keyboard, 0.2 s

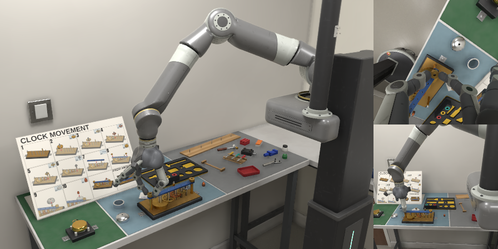R -133 640 1096, 0 100 0, -90 0 43, 16, tips 0 -23 175, 30 124 158, 0 16 177, -30 123 158. Camera 1599, 0 34 94, 100 0 0

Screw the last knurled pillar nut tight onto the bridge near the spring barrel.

> d1 f1 x16 thumb 0 13 -8 index 0 -2 2 middle 0 -18 -14 ring 0 -3 2
